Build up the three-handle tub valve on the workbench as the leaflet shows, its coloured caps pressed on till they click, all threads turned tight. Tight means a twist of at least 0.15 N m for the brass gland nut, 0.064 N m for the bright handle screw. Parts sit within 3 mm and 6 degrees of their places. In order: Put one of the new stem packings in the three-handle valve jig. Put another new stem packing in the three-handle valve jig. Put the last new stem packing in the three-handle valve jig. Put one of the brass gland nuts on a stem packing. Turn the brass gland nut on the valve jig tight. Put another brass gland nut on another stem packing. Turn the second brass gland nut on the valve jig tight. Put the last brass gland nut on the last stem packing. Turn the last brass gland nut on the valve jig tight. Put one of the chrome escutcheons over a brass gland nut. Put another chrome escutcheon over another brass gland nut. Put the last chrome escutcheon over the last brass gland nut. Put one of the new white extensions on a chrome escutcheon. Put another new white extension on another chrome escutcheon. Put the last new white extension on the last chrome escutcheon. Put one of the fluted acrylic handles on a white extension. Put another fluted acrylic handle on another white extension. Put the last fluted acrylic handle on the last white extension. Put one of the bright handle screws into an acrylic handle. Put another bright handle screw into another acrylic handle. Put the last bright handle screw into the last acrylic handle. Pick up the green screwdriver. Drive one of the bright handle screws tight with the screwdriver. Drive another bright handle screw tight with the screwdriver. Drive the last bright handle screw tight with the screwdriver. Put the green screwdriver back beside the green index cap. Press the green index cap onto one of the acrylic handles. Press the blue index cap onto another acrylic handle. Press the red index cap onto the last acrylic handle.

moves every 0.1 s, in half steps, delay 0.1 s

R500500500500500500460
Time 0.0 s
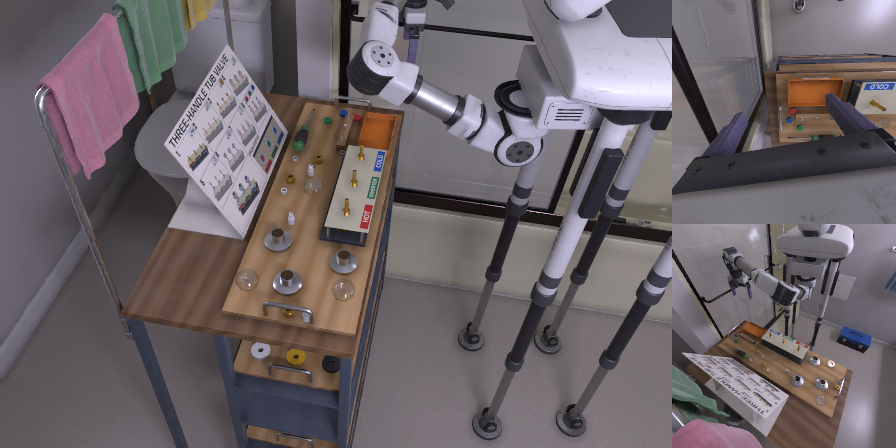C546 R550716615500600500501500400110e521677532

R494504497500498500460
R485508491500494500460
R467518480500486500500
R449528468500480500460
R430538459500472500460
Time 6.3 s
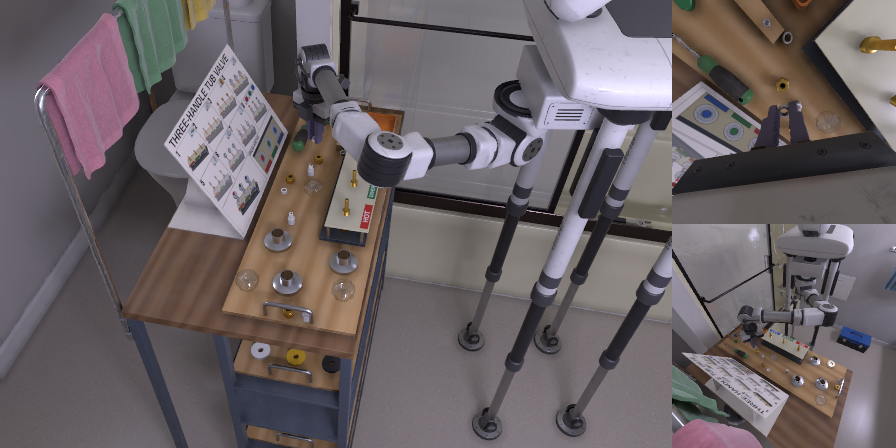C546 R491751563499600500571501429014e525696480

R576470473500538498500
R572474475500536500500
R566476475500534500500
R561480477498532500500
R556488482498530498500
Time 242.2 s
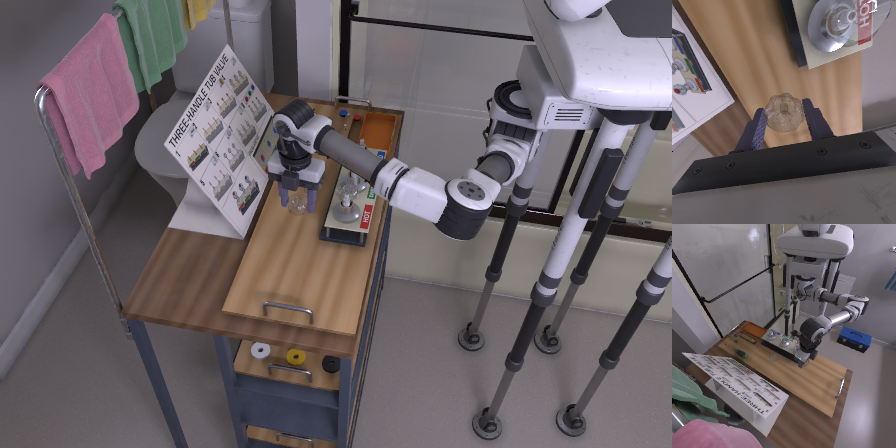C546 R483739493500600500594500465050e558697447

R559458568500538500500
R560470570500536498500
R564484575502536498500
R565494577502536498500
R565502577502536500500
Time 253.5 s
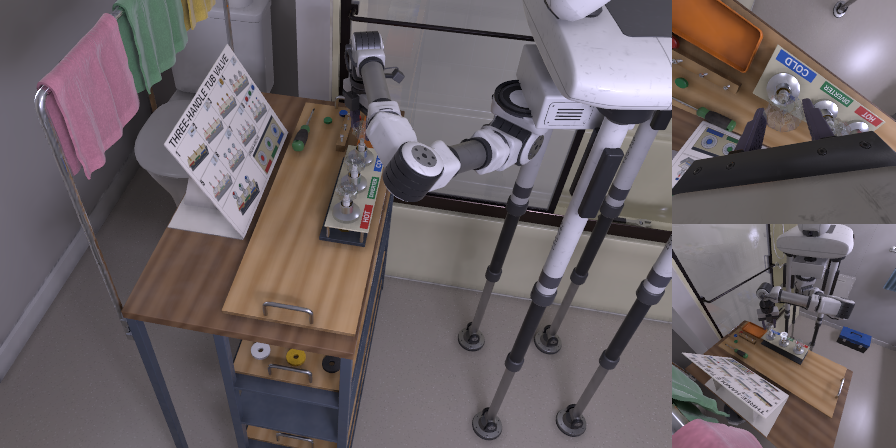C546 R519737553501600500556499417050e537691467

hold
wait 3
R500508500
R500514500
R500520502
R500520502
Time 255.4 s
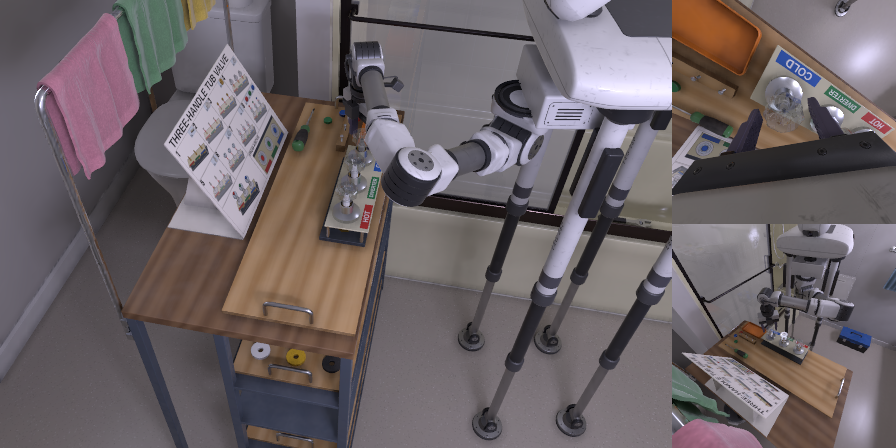C546 R519743554501600500556499417064e536694466

R500492500
R500480500500500500494
R499460504500502502500
R500440512500504500500
R495448538500512500494
R492478566500526500500
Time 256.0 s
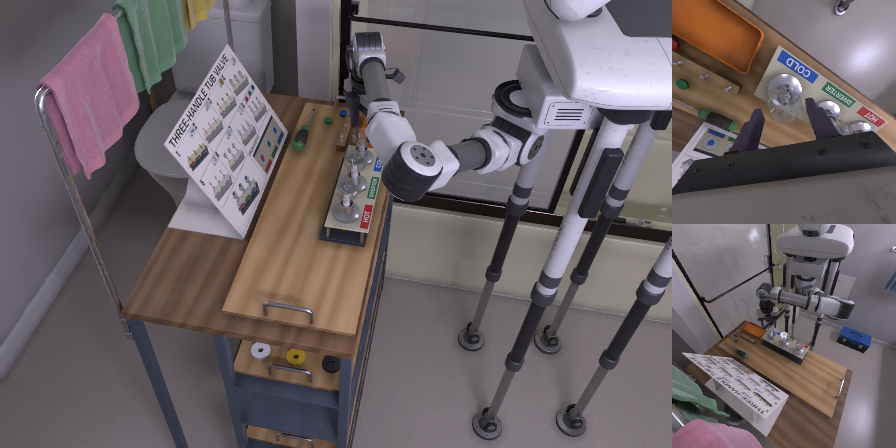C546 R519736555500600500555500416058e536691468

R490510590500536500494
R489526596500538500500
R487536593500538500494
R488542587502538500500
R488546585502538500494
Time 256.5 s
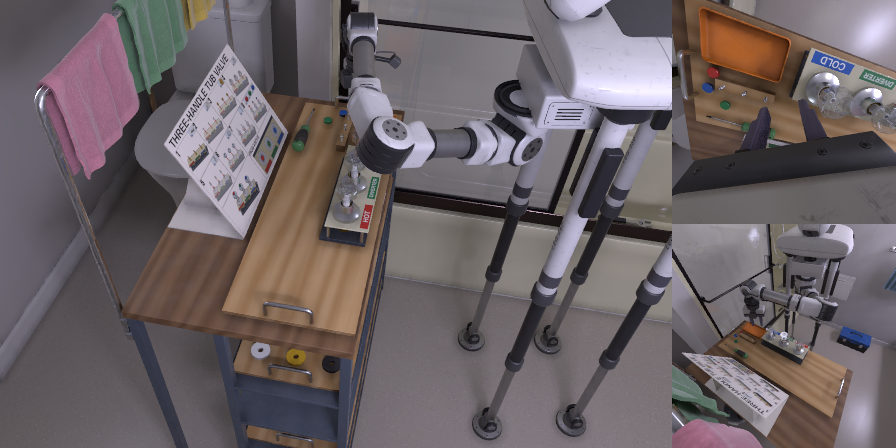C546 R516737575500600499529499404040e524691487

R488548587502540500500
R488548587500540500494
R488550587500538500500
R490546577502534500494
R493540560502530500500
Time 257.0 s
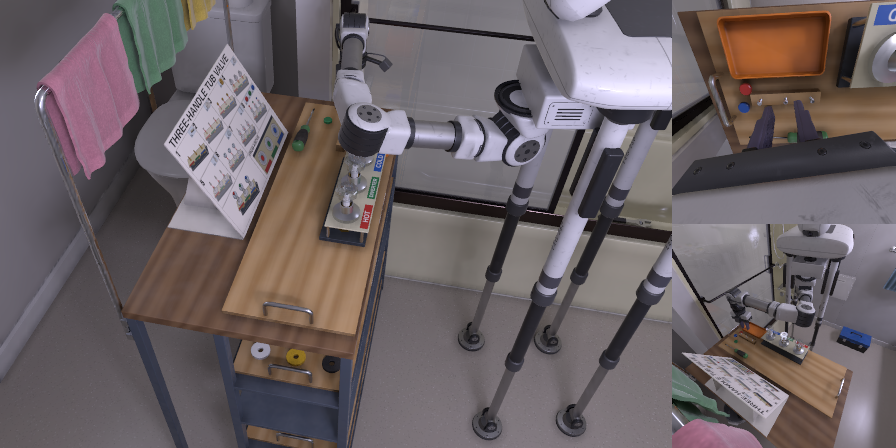C546 R513749597500600499495499400028e515698508

R495534540502520500500
R498530524500510500500
R498522512
R499510504
hold
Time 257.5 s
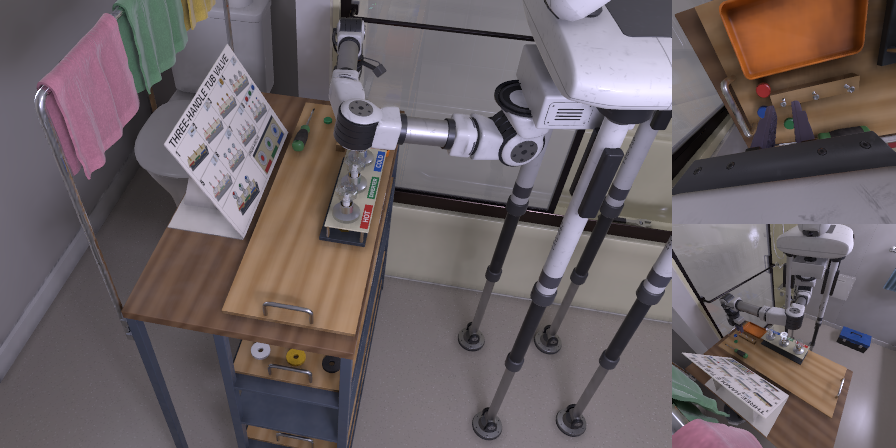C546 R512757607501600500480500402022e513703517

hold
hold
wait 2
R500508500
R500516500
R500522500500500502500
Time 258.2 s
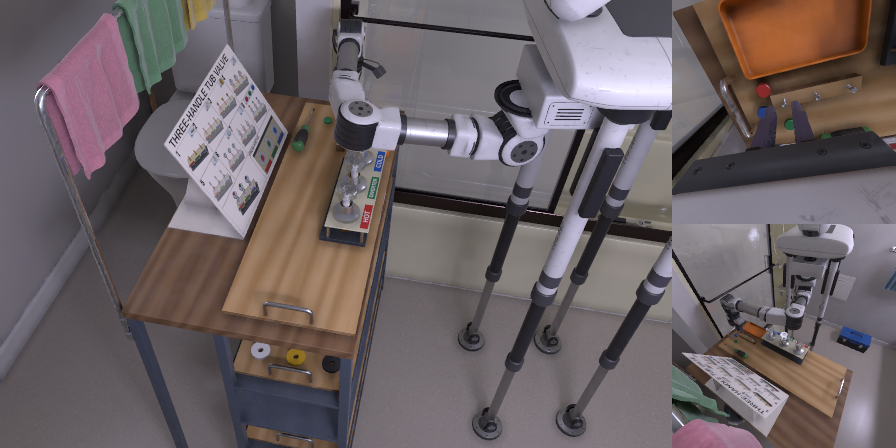C546 R512758607501600500480500402022e513703517

R500522500
R500516500
R498508500
R498502500
hold
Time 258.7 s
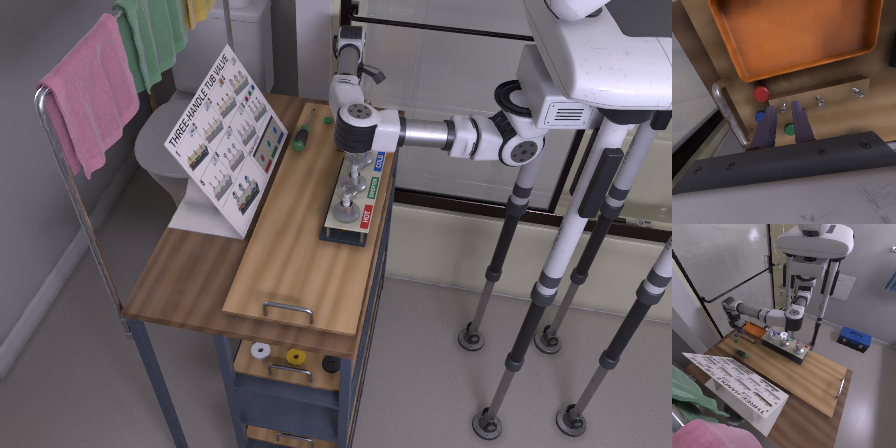C546 R511762607500600500480500402022e513705517

R500500500500500500494
hold
hold
R500500500500500500494
hold
R500500500500500500497
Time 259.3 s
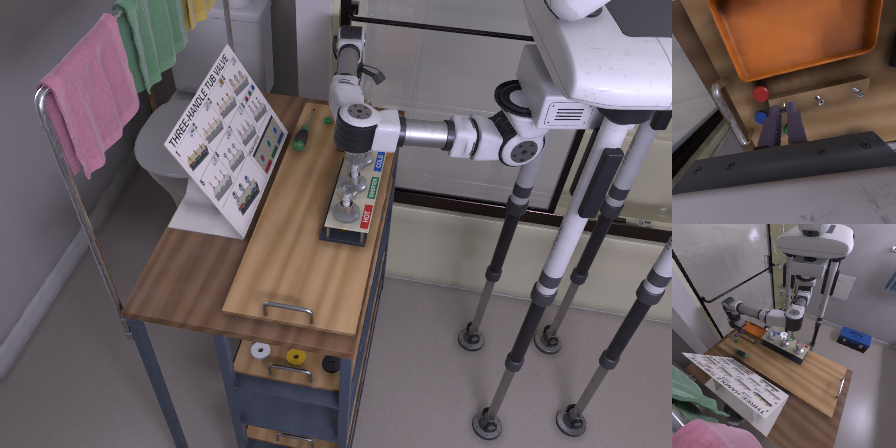C546 R511762607500600500480500402009e513705517

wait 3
R500500500500500500497
hold
hold
R500492500
R500482500
R500468500
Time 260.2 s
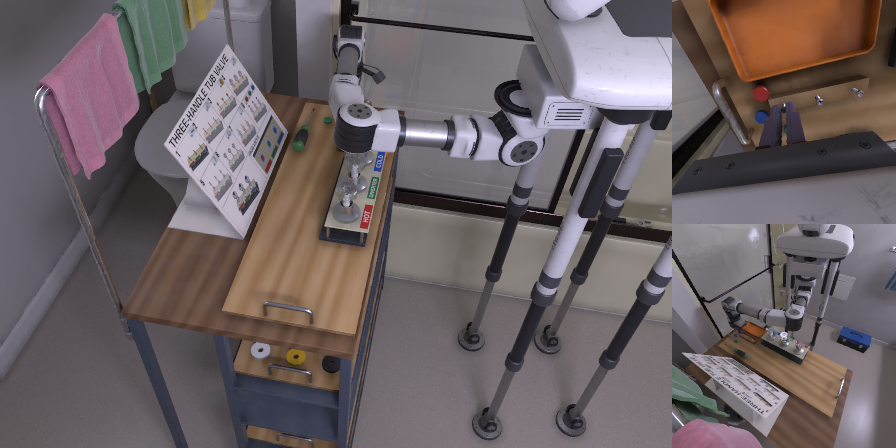C546 R511761607500600500480500402007e513705517

R500460500
R500464500
R500474498
R500482490
R500482476
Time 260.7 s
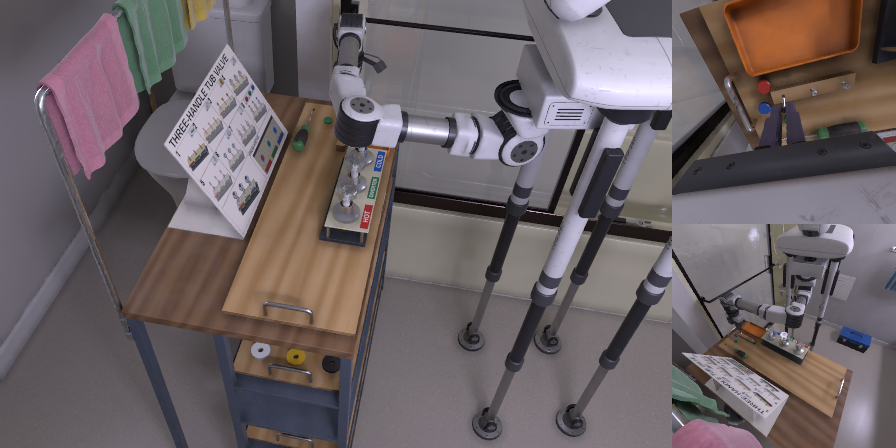C546 R511753607500600500480500402007e513701517

R499470451
R498458431
R497448414
R499444406e524490413
R498442402e531488410
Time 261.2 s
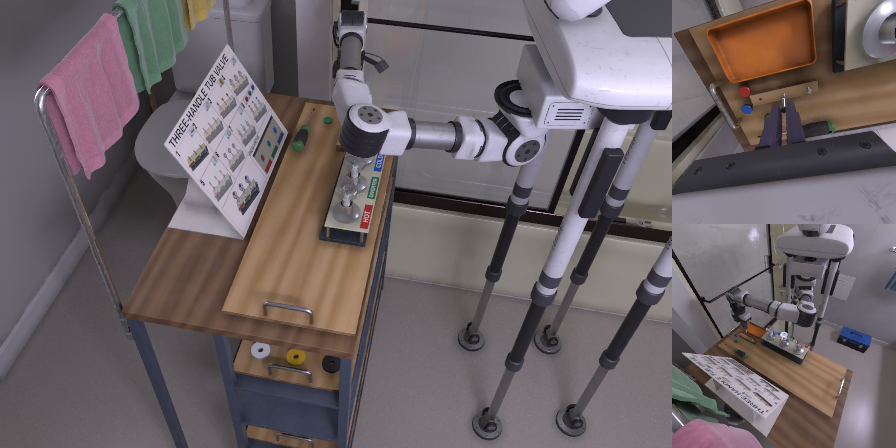C546 R511744591500600500480500402007e516697504

R498442402e543464410
R498442402e553450410
R500442402e554460418
R499446408e550478426
R499454418
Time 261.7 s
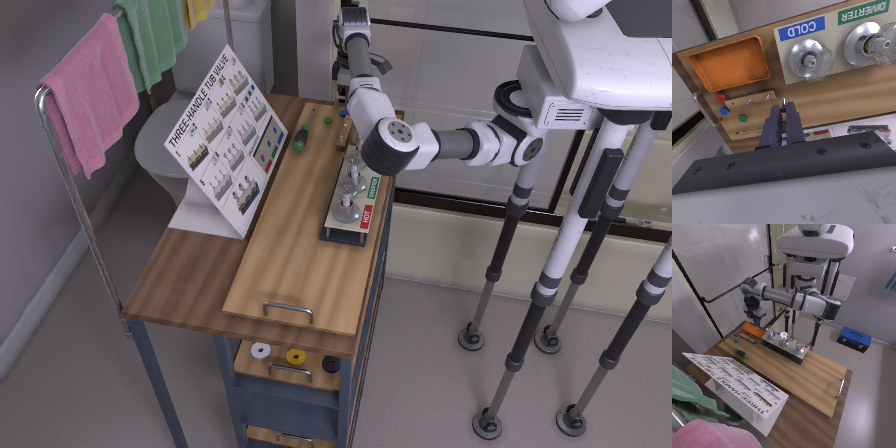C546 R511729566500600500480500402007e527689482

R499466441
R501478464
R499490484
R499496494
hold
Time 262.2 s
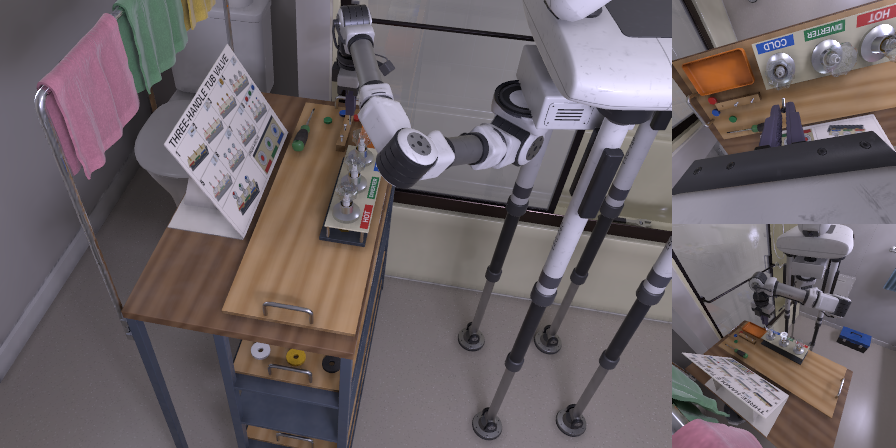C546 R511723555500600499480500402007e534688472

hold
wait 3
R511504498
R523506494502500500500
R536510492
R538512491
